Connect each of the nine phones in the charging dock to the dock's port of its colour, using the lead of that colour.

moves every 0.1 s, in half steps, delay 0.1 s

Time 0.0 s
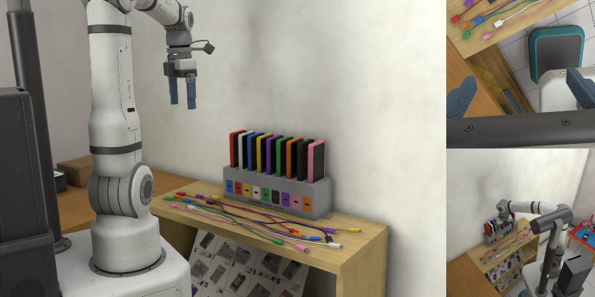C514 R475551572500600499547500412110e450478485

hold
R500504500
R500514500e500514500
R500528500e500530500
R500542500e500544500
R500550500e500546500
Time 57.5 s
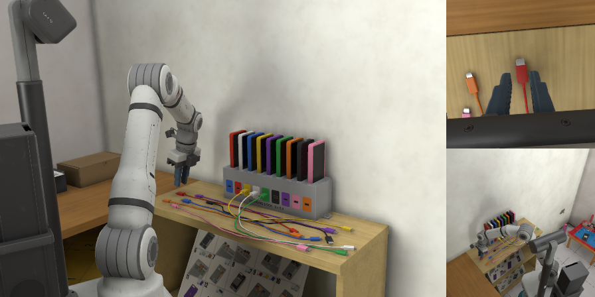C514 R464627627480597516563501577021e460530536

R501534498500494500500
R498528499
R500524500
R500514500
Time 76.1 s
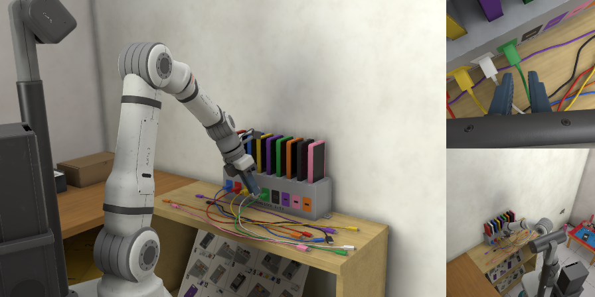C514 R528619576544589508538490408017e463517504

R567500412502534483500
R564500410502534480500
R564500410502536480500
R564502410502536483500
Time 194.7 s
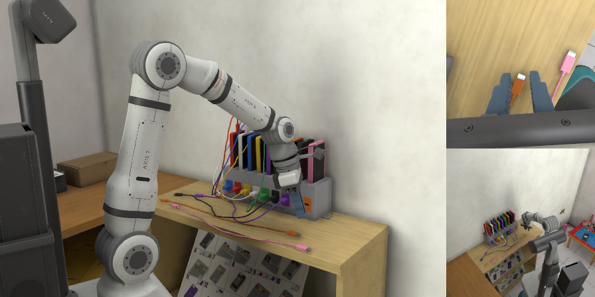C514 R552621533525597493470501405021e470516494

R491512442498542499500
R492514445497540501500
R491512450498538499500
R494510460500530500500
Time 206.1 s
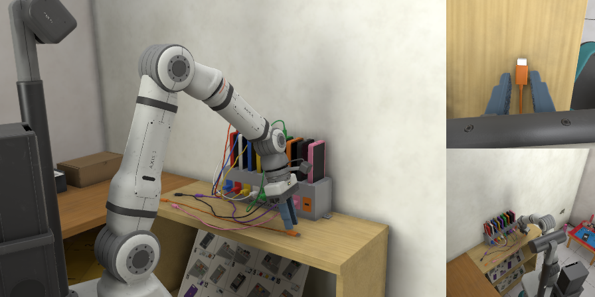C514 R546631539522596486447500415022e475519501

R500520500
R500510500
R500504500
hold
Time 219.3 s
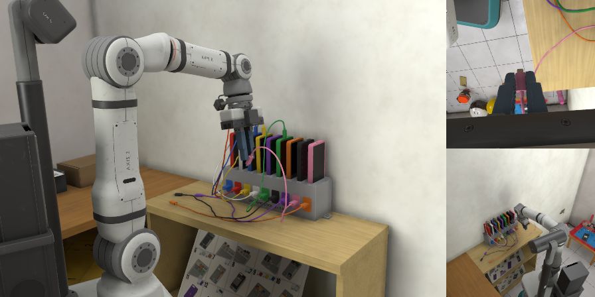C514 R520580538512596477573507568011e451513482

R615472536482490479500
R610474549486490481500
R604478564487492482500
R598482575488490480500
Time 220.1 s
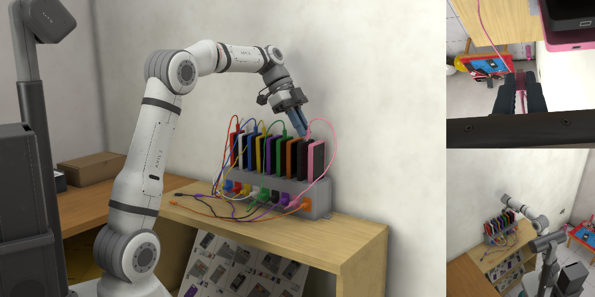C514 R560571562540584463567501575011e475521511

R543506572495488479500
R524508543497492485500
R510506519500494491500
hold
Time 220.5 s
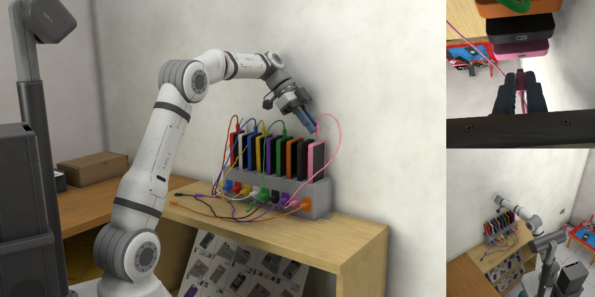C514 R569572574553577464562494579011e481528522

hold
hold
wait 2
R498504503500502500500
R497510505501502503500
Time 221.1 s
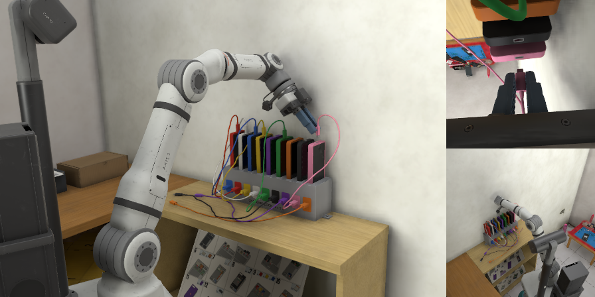C514 R569572575554576465561494579011e481528522

R496514507
R496514503
R497514501
R497512501
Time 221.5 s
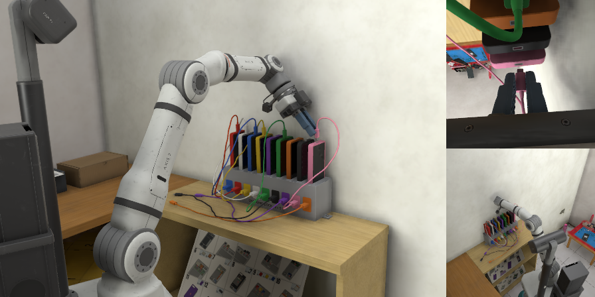C514 R568575576553577465561494579011e481528523

R500512500499502502500
R498512499
R501516498499502502500
R501518498
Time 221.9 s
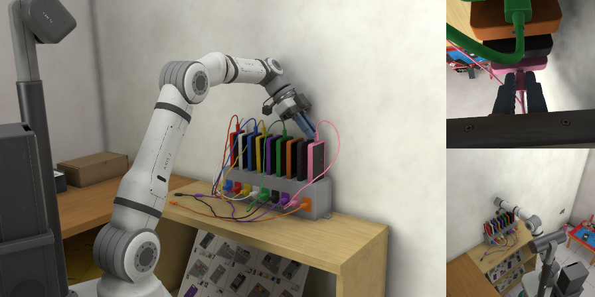C514 R568577576552577464562495578011e481529523

R501520498
R501520498
hold
hold
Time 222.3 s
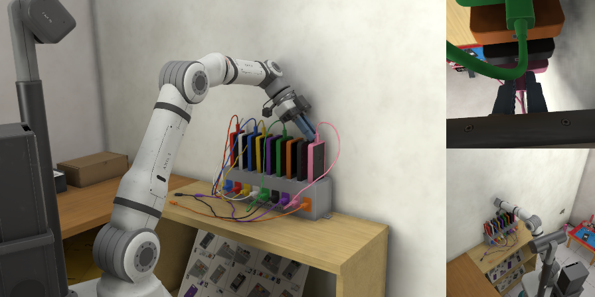C514 R568577575553576463562494578011e481528523

R502516501
R500510500
R500508500
R500506500
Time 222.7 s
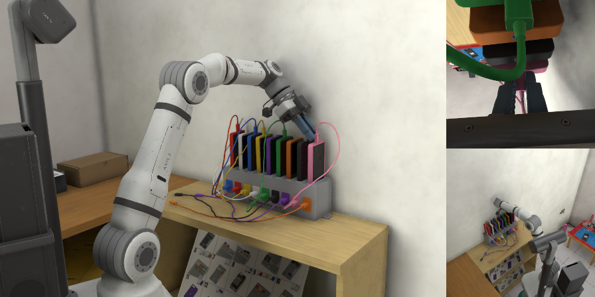C514 R568577575553577463562495578011e481529523

hold
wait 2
R500496500
R497488501
R497486501
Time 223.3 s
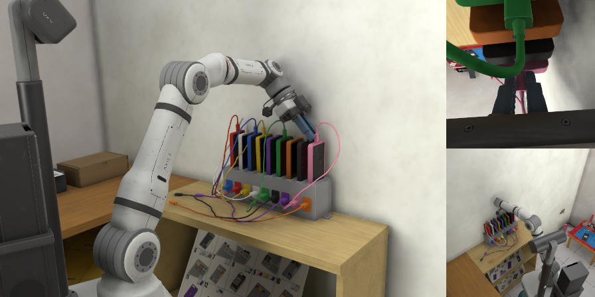C514 R568577576552577463562495578011e482529524

hold
hold
hold
R501506498
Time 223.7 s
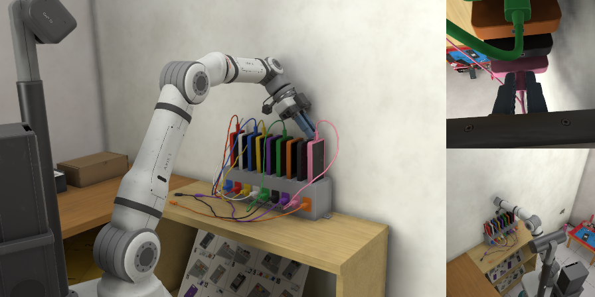C514 R568576576551578463562495578011e482529523

R501514498500500500510
R501512498500500500507
hold
hold
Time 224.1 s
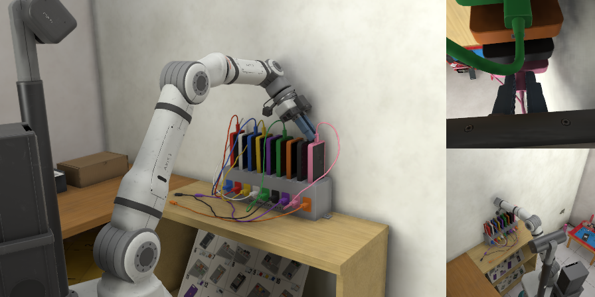C514 R568578576552577464562495578017e482529523

R500498500
R494488503
R484472507
R467446514
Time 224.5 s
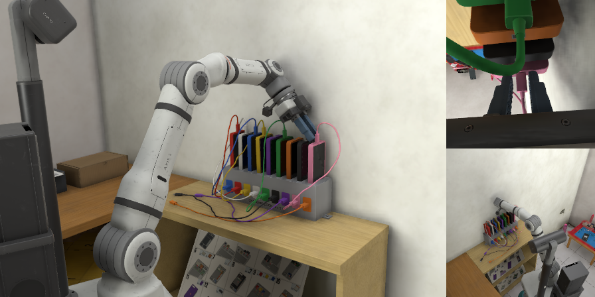C514 R567576576552578463562495578018e481529524

R450430520500498500500
R426434526500490504500
R408452529501484510500
R396470531503480515500
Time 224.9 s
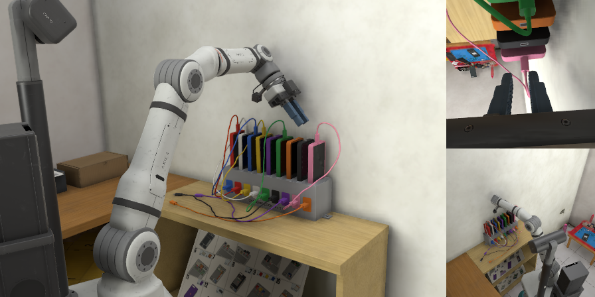C514 R556564580552579466559496581018e475526522

R389482535505480521500
R387492538505482523500
R386496540505482523500
R387506543505484523500
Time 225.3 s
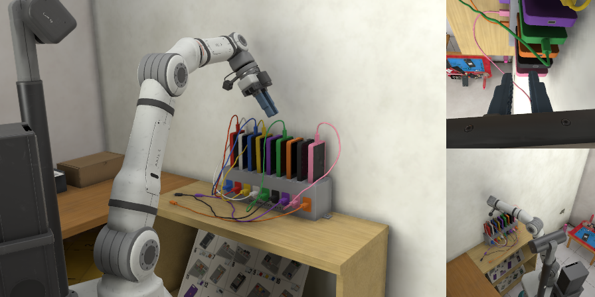C514 R534561587545586475548501588018e467523520

R389512544505484523500
R390520546505484523500
R390524546505486523500
R393532548505486523500
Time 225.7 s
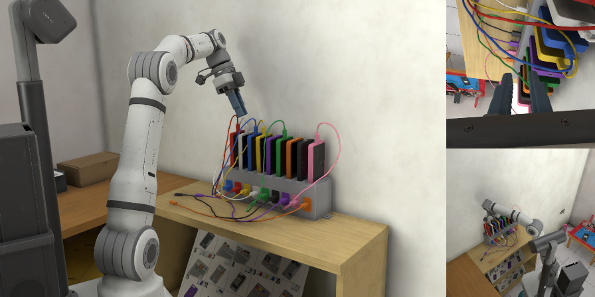C514 R515563595535592482539504592018e463522520

R398538549504488523500
R401546550505488521500
R403552551505490521500
R408560550505490521500
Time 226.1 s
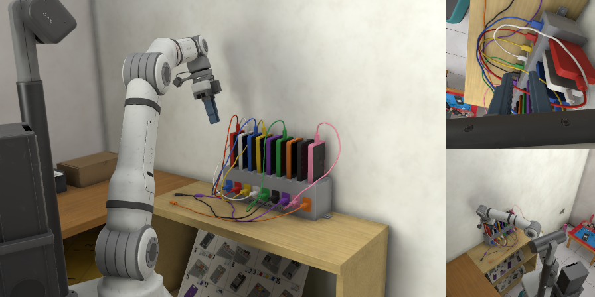C514 R494570605522597487530506595018e459523523

R416566549505490521500
R420574549507490520500
R427580549506492522500
R436588545506492522500
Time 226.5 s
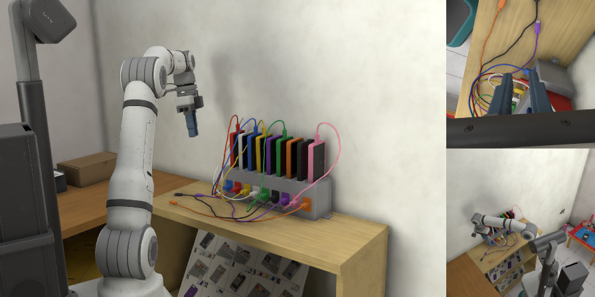C514 R475585616508599492521506598018e456527531

R445596541506492522500
R454602534508492523500
R464604528509492525500
R479606518510492528500
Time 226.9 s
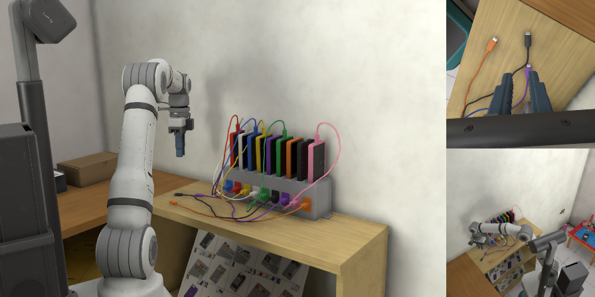C514 R464604624493600496515505599018e457531537

R490602510510492528500
R496578503508494523500
R498552499507496516500
R499524497
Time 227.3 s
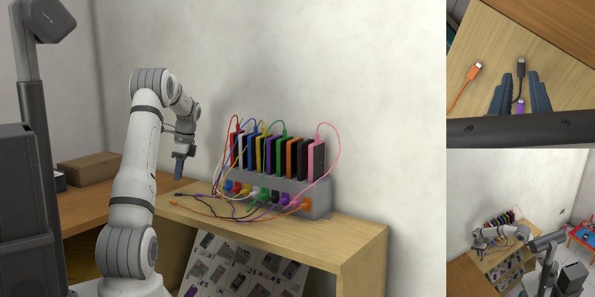C514 R462621626477597501510502599018e460533540

R501508498501498503500
hold
hold
hold
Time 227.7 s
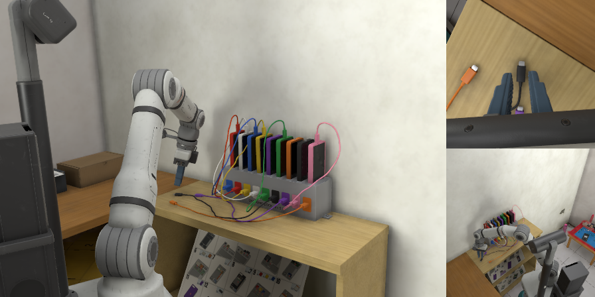C514 R462624626474597502509500600018e461534541

R500514500500502500500
R500528500500504500500
R500538500500504500500
R502534501
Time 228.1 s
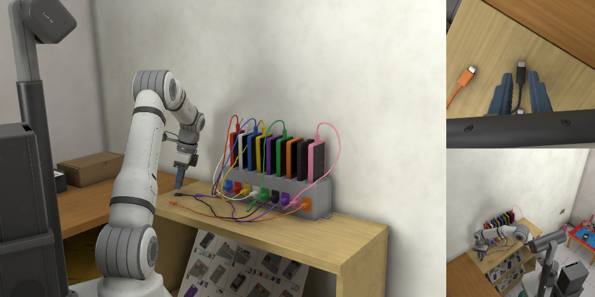C514 R462629626474597502511500599018e461535542

R501530498500502500500
R500524500
R500514500
R500506500
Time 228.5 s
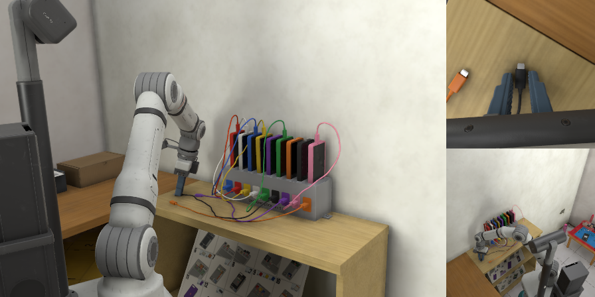C514 R462634626474597503511501599018e461536543

R500502500
hold
R500500500500500500481
hold
hold
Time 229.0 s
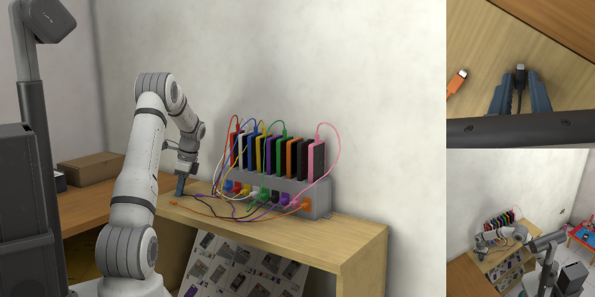C514 R462634626474597502511501599015e461536543

hold
hold
hold
R499490502500506500500
R496482500502512501500
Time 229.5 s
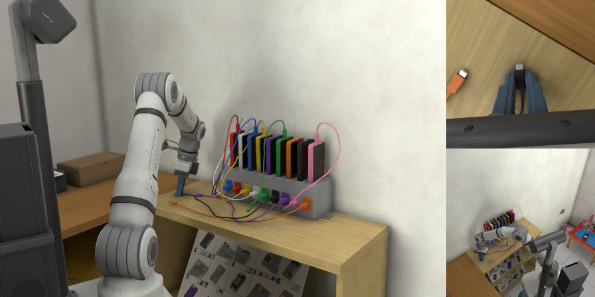C514 R462634626474597502512501599011e461536543

R487480491502522501500
R477486480500528500500
R470492472500534500500
R467496468500538500500
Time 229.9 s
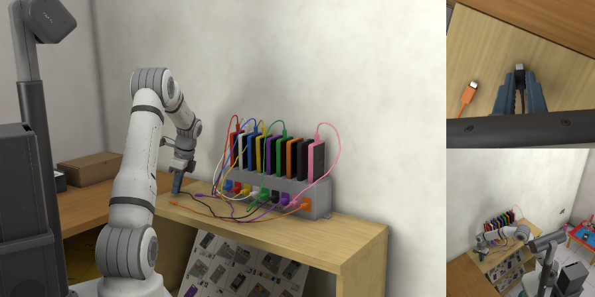C514 R459631624475596507527500596011e460533539

R466498467500540500500
R466500467500540500500
R466500467499538502500
R466498467499538502500
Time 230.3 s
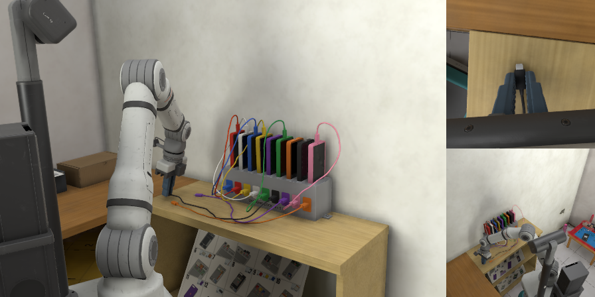C514 R452631617478596514552500585011e456527531

R468500471500536500500
R473504474500532500500
R484514484500524500500
R493522492500516500510
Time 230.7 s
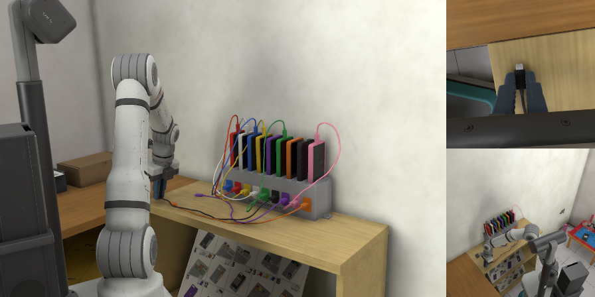C514 R446632611482596519572500569011e452523524

R497518498500508500503
hold
R500500500508500507500
R501498498515500515500
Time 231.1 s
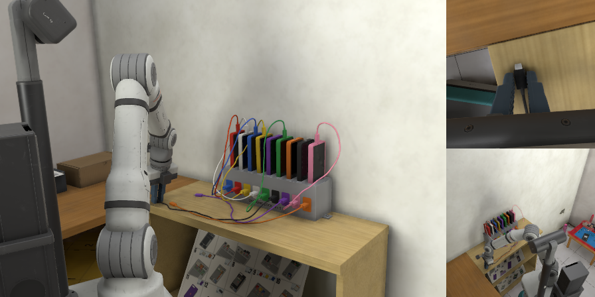C514 R446634611481596521575500567014e452523524

R503496499520500518500
R502496501518500517500
hold
R500500500504500505500
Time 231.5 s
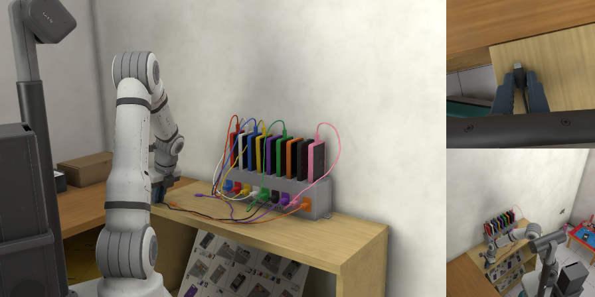C514 R446634611472591531575500566014e454522522

hold
hold
hold
R498498499512500511500
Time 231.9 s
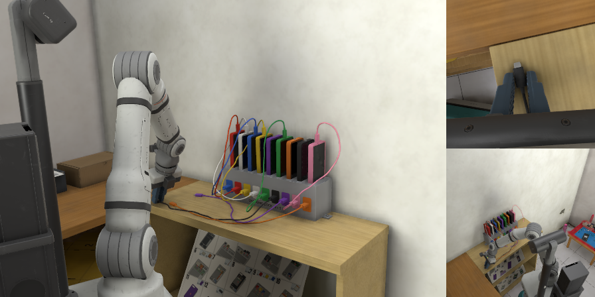C514 R446634611471590532575500566014e454522521

R497498501522500522500
R500498500530500528500
R499498502531500526500
R499500502531500526500
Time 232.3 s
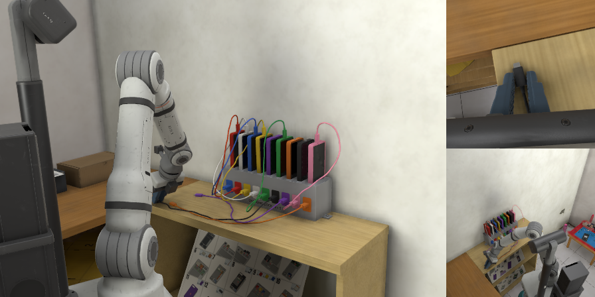C514 R445633611457577547575501566014e457522520

R499502502529500525500
R499502502518500517500
R498504503508500507485
hold
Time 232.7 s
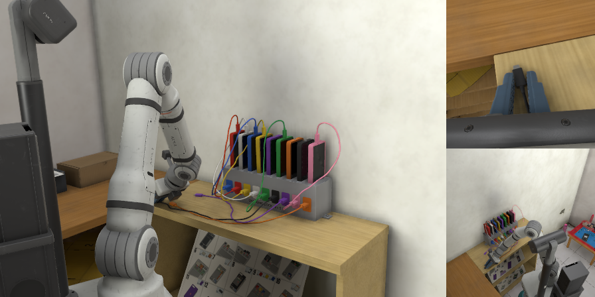C514 R445633611449564557575501566015e460523522

hold
R498504503
hold
hold
R499488502
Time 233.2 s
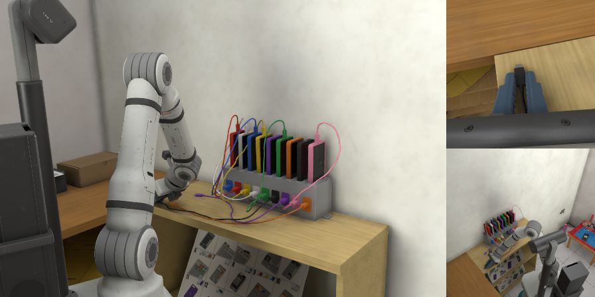C514 R445633611448563558575501566012e461523522

R500470500496500495500
R504436493490500490500
R508410482483498486500
R512396470478498481500
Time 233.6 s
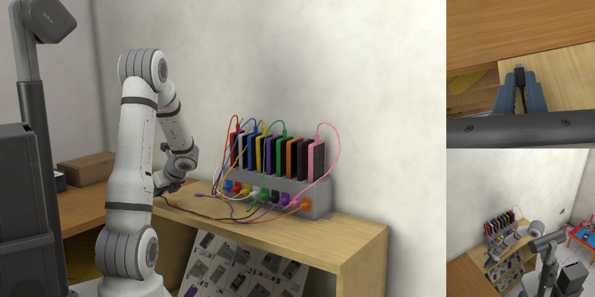C514 R446622610452570553575501567012e457519513

R517396461473498478500
R523406446472500476500
R531418432469500474500
R537432417469498474500
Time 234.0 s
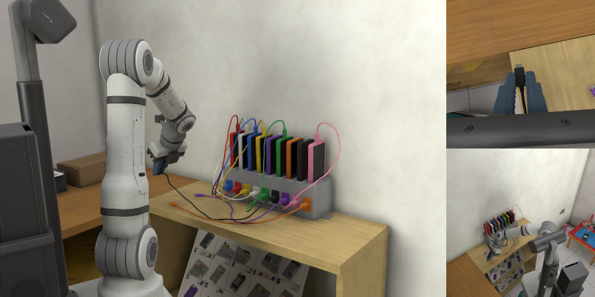C514 R450604599464585539574501567012e453514495

R543442410467496473500
R550454402469496474500
R554462395469496474500
R559468393472496473500
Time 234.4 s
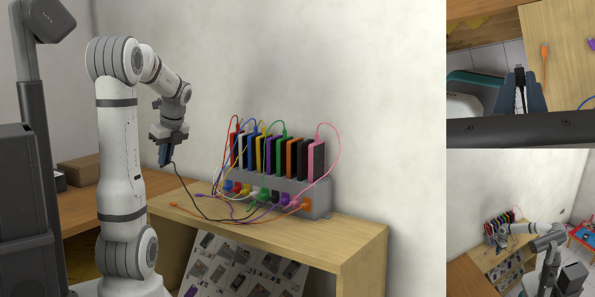C514 R460594581480596519573501568012e450513483

R565472394472496473500
R572476398472496476500
R579478407472496476500
R589478417473496474500
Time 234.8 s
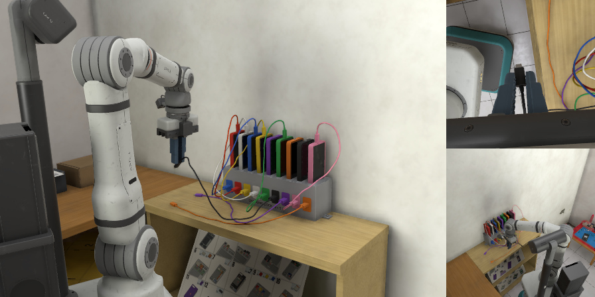C514 R472589563495600504572501570012e448513475

R599476429475496475500
R609474448475496475500
R615474465477496476500
R618474485479496477500
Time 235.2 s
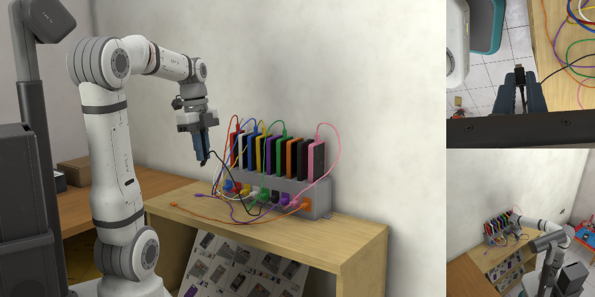C514 R494583550514598486570500571012e447513475

R618474501482496479500
R617474519484496480500
R612478532485496482500
R609480542485496482500
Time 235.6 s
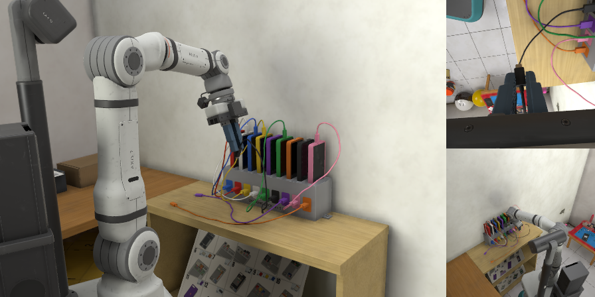C514 R517577552528593476569498573012e453513487

R607480550487496482500
R605482558489496483500
R603484562491496484500
R598488566491496484500
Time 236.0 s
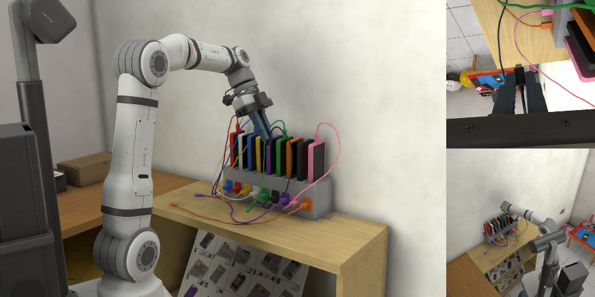C514 R538573562539587470567496574012e464517503

R596490569491496484500
R592492569493498484500
R586498568493498484500
R564502554496498486500
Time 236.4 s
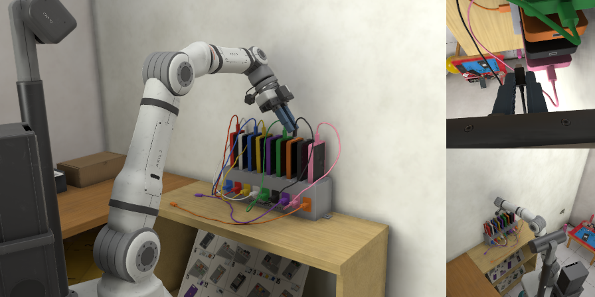C514 R555570574547582466566494575012e473523516

R541508537500498488500
R520506518501498494500
hold
hold
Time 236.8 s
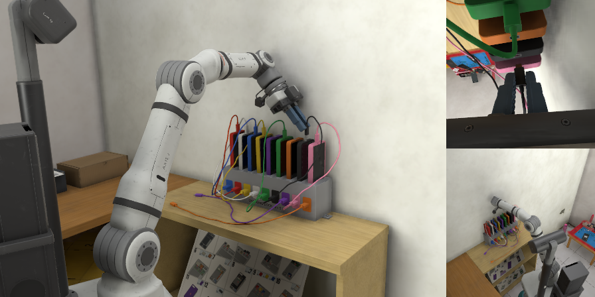C514 R562571581552578466564490576012e479528525

hold
hold
R499504502498500499500
R495508504
R495512504
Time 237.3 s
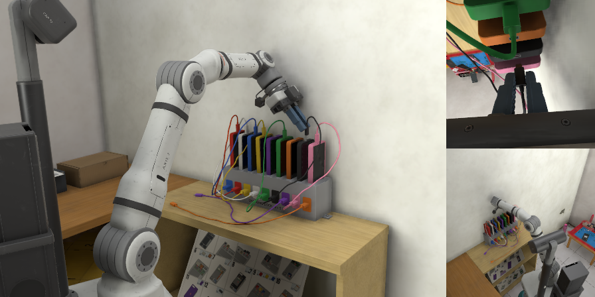C514 R562572581553578465564490576012e479529525

R496512503
R500514500
R499514502
R500512500499502502500
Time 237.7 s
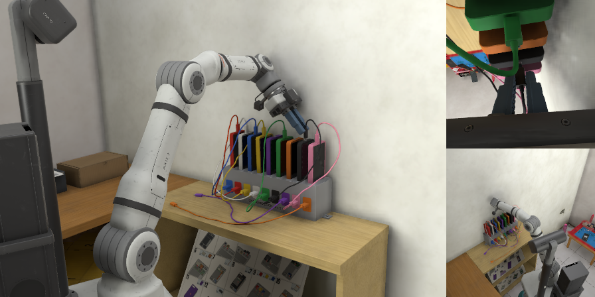C514 R562574581553577465564491576012e479529525

R500514500498502503500
R501516498
R500518500
hold
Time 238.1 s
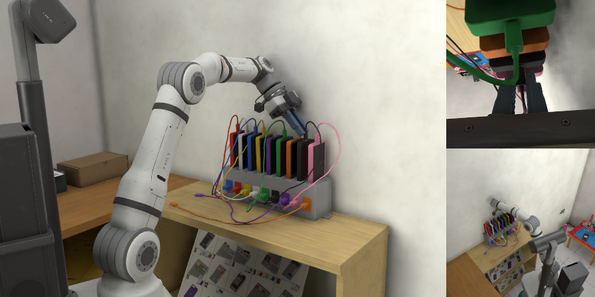C514 R562575581552577464565492576012e480529526

R500512500
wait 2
R502516501
R503518499
R503522499
R503526499
